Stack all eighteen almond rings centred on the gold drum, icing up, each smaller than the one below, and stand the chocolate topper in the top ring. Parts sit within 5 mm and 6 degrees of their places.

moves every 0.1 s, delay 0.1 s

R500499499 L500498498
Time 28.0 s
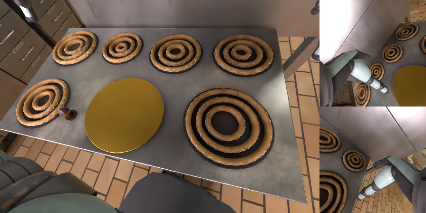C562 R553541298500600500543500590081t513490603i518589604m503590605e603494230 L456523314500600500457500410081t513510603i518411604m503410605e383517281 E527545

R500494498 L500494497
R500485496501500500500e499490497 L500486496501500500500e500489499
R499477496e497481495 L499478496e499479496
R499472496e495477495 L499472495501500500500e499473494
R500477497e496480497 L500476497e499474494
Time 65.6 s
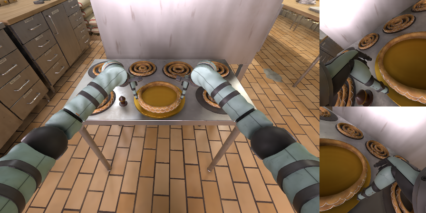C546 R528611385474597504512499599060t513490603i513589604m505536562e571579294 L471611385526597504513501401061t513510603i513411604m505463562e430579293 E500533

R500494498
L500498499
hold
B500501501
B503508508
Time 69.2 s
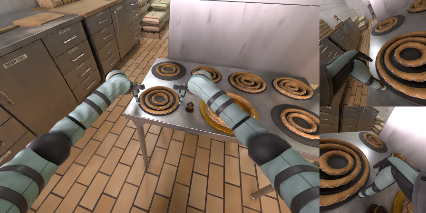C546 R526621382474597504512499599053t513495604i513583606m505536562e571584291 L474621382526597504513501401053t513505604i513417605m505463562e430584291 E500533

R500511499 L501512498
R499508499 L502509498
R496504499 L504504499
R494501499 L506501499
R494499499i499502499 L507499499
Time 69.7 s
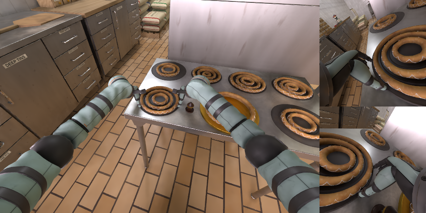C546 R525626383474597504512499599053t513494604i513583606m505536562e569586291 L475626382526597504513501401053t513505604i513417605m505463562e432586290 E500533

R493499499i499500500 L507499499
R495498500500500500500t503501501 L505499499
R497496499i501499500 L503496499t504499501
R499490498t506502501i502500500 L503491499t505499501i501501501
R499484498t504505501i502498501 L503484498t505499501
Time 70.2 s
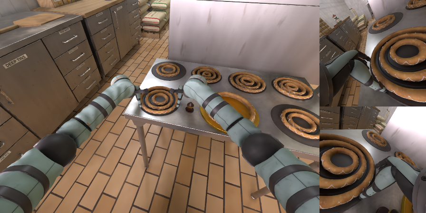C546 R523626383475597504512499599054t509494604i511584605m505536562e567585292 L476626383525597504513501401054t510506604i512415605m505463562e434585291 E500533

R498477498t503509502i501494502m500500498 L502477497t506499501
R498472498t503510502i501493502m500500497 L501472497t507499500i502503501
R498471498 L501471498t503497501i501504501
R499474498m500500497 L502473499t502493502i501508502m500500498
R499479498m500500497 L503478499t502491502i501509502m500500497
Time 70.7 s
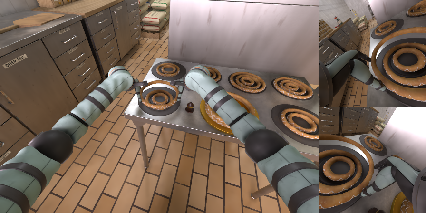C546 R523615383475597504512499599049t509498605i511582606m505536560e568582293 L476615383525597504513501401053t511505605i512416605m505463562e432582292 E500533

R499484498 L502484498
R498490498m500500497 L502490498m500500497
hold
hold
Rm500500498 Lm500500497
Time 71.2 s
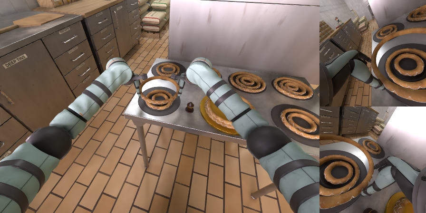C547 R524609383475597504512499599047t509500605i511581606m505536555e569580294 L477609383525597504513501401048t509501605i511418606m505463558e432580293 E500533

R498497498 B500499499
B498492492
Rm500501499 Lm500500498 B494479479
B490465466
B486454456
Lm500499498 B484449450
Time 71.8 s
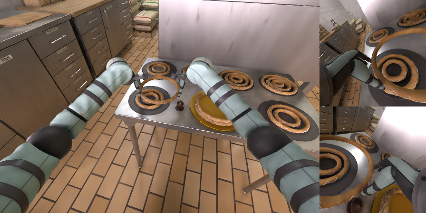C547 R525608382476597504512499599047t509500605i511581606m505537553e572580293 L478609382526596504513501401048t509501605i511418606m505463554e435580292 E500533

B484448449
B486453453
B489462462
B493475474
B497489488
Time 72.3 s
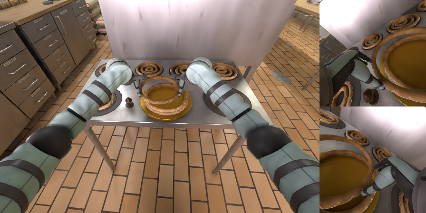C546 R523608383474596504512499599047t509500605i511581606m505537553e567580294 L476608383525597504513501401049t509501605i511418606m505462553e430580293 E500533

hold
hold
hold
hold
hold
